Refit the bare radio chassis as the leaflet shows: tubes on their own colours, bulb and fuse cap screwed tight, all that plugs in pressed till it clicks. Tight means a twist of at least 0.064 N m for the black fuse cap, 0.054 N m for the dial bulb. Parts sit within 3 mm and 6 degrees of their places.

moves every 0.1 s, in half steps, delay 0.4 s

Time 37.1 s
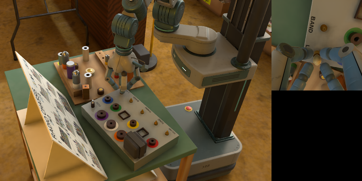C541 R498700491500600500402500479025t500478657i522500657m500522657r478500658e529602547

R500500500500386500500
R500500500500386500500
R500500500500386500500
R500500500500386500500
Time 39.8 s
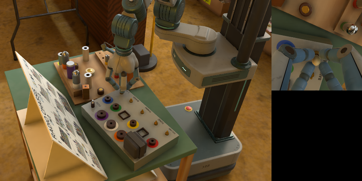C541 R498700491500600500600500509018t500482657i518500657m500519657r482500657e529604548

R498500499498588499500t500506497i492500495m500492495r509500495
R499500497498610499500t500510495i488500492m500487492r515500492
R498500499500614500500t500510495i485500491m500485491r515500492
R498500499500614500500
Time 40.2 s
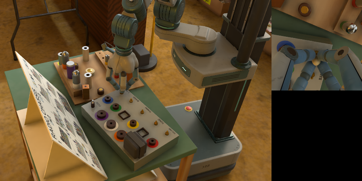C541 R498700491500600500600500503013t500483658i515500658m500515658r483500658e529604548

R498498499500614500500
R498498499500614500500
R498498499500614500500
R500498500500614500500
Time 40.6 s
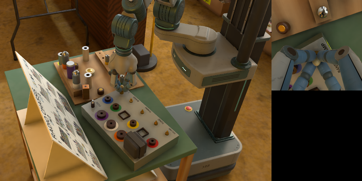C541 R498701491500600500573500432010t500485657i514500657m500514657r485500657e529604548

R500498500500616500500e500502500
R500498500498616499500
R499498502498614499500
R499498502499614497500
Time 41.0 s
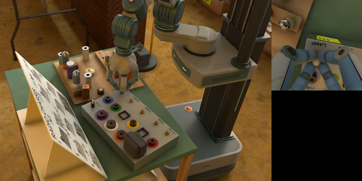C541 R498701490500600500498500400010t500485657i514500657m500514657r485500657e529603547

R500498500501614498500
R500498500500614500500
R500498500500614500500
R500498500498614499500
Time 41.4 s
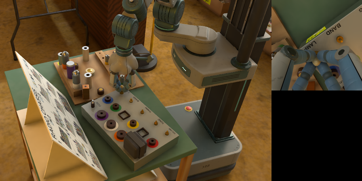C541 R498701490500600499424499435010t500485657i514500657m500514657r485500657e529603547

R500498500498614499500e500502506
R502498501500614500500
R502498501500614500500
R500498500500614500500
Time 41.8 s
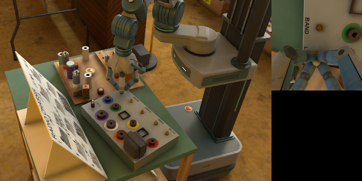C541 R498701490500600500401500512010t500485657i514500657m500514657r485500657e529602546

R500498500498614499500
R500498500498616499500
R500498500500608500500
R501498498500568500500
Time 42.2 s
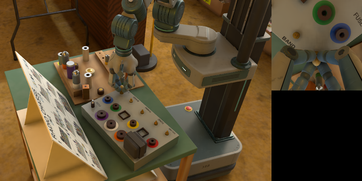C541 R498701491500600500442500582010t500485657i514500657m500514657r485500657e529602546

R501498498500526500500
hold
hold
Rt500506497i489500495m500489494r511500495
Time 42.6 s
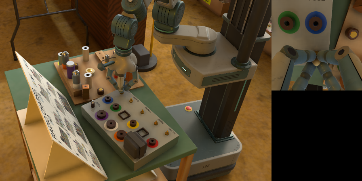C541 R498701491500600500517500599010t500485657i514500657m500514657r485500657e529601546

Rt500502499i496500498m500496498r504500498
Rt500499500i501500500m500501500r499500500
R501498498500490500500t500497500i503500500m500503500r497500500
R500498500500452500500t500495500i505500500m500504500r495500500
R502500501502410501500t500496500
R501500503502390501500t500498500r498500500
R500500500500386500500t500499500i502500500m500503500r499500500
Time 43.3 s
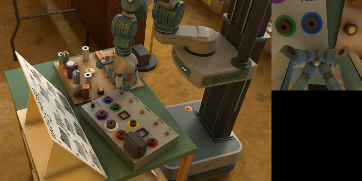C541 R498701491500600500522500598013t500484657i515500657m500516657r484500657e530601546

R500500500500386500500i502500500r499500500
R500500500500386500500t500499500e498508506
R500500500500386500500
R499500502501386498500
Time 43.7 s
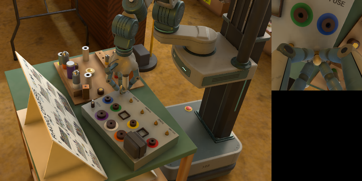C541 R498701490500600500469500595021t500480657i520500657m500519657r479500657e530601546

R500500500500386500500
R500500500500386500500
R501500503500386500500
R500500500500386500500
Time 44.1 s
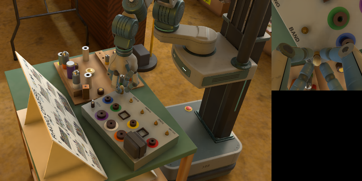C541 R498701491500600500409500540024t500479657i522500657m500522657r479500657e529602547

R500500500500386500500
R500500500502386501500
R500500500502386501500
R500500500500386500500e498510506
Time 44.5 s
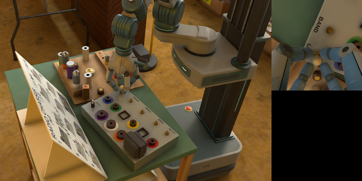C541 R498700491500600500409500459024t500479657i522500657m500522658r479500657e529602547

R500500500500386500500
R500500500500386500500
R501500498500386500500
R500500500500386500500
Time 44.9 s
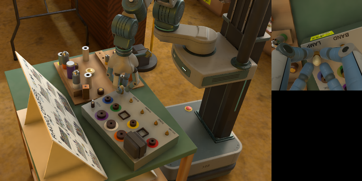C541 R498701491500600500469500405024t500479657i522500657m500522658r479500657e529603547

R499498502500386500500
R500498500500386500500
R500500500500386500500
R500500500500392500500
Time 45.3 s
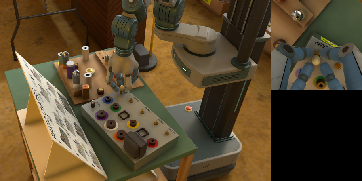C541 R498701490500600500550500413024t500479657i522500657m500522658r479500657e529604548

R500500500500432500500
R500500500499474502500
hold
hold
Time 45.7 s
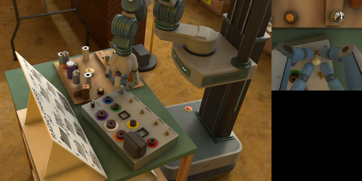C541 R498700491500600500598500479024t500479657i522500657m500522658r479500657e529604548

R500500500500502500500t500504500i495500500m500495500r504500500
hold
Ri495500500m500495500r504500500
Rt500504500i495500500m500495500r504500500
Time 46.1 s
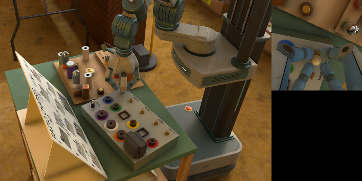C541 R498701491500600500600500510024t500479657i522500657m500522658r479500657e529604548

Ri495500500m500495500r504500500
R500500500500508500500t500499500i500500499m500499500r505500500
R500500500501546498500t500504498i492500496m500492496r507500497
R500500500499588497500t500509495i484500491m500484491r514500492
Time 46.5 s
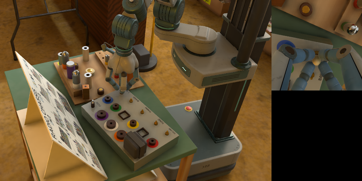C541 R498701491500600500600500509016t500482657i517500657m500517658r482500657e529604548

R500500500500610500500t500512494i480500489m500481489r518500489e501504504
R500500500500614500500t500513493i479500488m500480488r519500488
R499498502500614500500
R499498502500614500500
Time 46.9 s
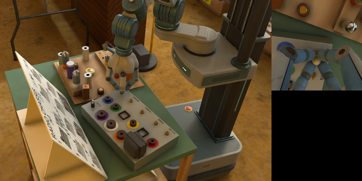C541 R498700491500600500600500496013t500483657i516500658m500515658r484500658e529604548

R499498502500614500500t500512494
R499498502501614498500
R499498502501616498500
R499498502500616500500
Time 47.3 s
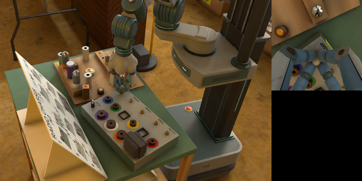C541 R498701490500600500565500424010t500485656i514500657m500514657r485500657e529604548

R499498502500614500500
R501498503501614498500
R502498501501614498500
R502498501500614500500e500502500
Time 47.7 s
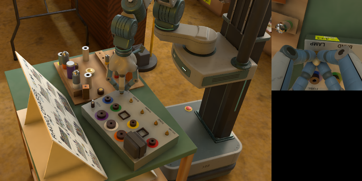C541 R498701490501600500488500401010t500485656i514500657m500514657r485500657e529603547

R502498501500614500500
R502498501500614500500
R502498501501614498500
R502498501501614498500
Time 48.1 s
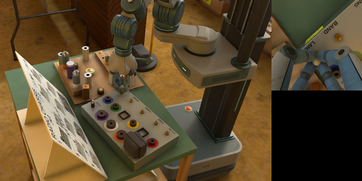C541 R498701490501600500418500443010t500485656i514500657m500514657r485500657e529602547

R502498501500614500500
R502498501500614500500
R502498501500616500500
R502498501500616500500e500502500
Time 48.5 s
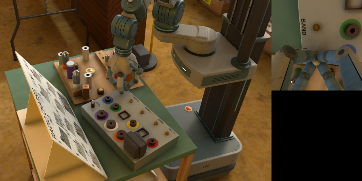C541 R498701491500600500403500523010t500485656i514500657m500514657r485500657e529602547

R500498500500616500500
R500498500500608500500
R501498498500570500500
R501498498500528500500t500509495i483499490m500484490r516499491
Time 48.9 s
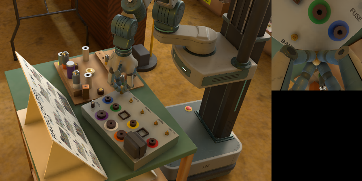C541 R498701491500600500451501587010t500485656i514500657m500514657r485500657e529601546

Rt500510494i481499489m500481489r518499490
Rt500511494i480499488r519499489
Rt500508496i485499492m500485492r514499492
Rt500503499i495500498m500495498r505500498
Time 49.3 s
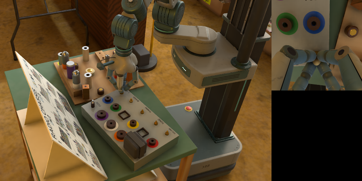C541 R498701491500600500519500598010t500485656i514500657m500514657r486500656e529601546

Rt500499500i501500500m500501500r499500500
Rt500497500i503500500m500503500r497500500
R500496500500496500500t500495500i505500500m500504500r495500500
R500480500501476498500t500490500i511500499m500511499r490500500
R499458502501454498500t500492501i509500500
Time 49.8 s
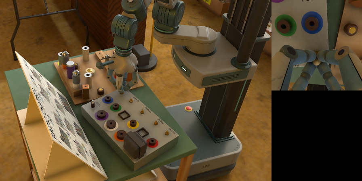C541 R498701491500600500521500598011t500485656i515500657m500514657r485500657e529601546

R499434510500434500500m500506500
R498420525500422500500
R497422554500412500500
R494438580500404500500
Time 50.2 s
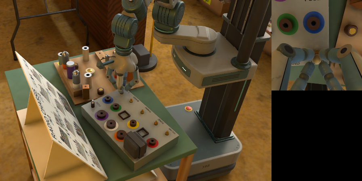C541 R498699490500600500514500599023t500479656i521500657m500520657r479500657e530601546

R492462599500396500500
R491480607501392498500
R492492611503390499500
R492498611502388501500
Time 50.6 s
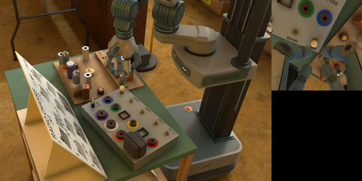C541 R498684496500600500460500592034t500474657i527500657m500526657r474500657e533597555

R492500611500388500500
R493504609501390498500
R493516607503396499500
R493532603502400501500
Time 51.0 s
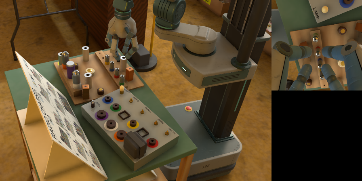C541 R496678518500600500407501538034t500474657i527500657m500526657r474500657e539595573

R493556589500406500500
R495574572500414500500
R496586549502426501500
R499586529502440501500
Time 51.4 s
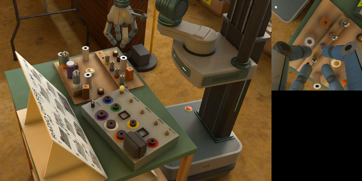C541 R494680541501600500408500460034t500474657i527500657m500526657r474500657e546594586

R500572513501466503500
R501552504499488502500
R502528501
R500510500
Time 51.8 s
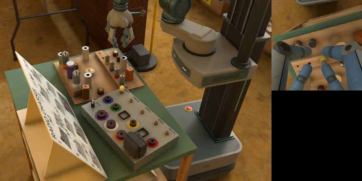C541 R493694557501600500449500414034t500474657i527500657m500526657r474500657e546594590

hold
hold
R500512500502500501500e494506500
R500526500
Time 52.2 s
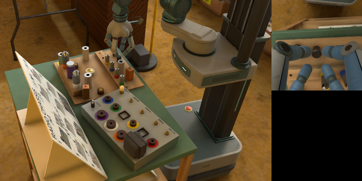C541 R493706559501600500463500407034t500474657i527500657m500526657r474500657e541595588

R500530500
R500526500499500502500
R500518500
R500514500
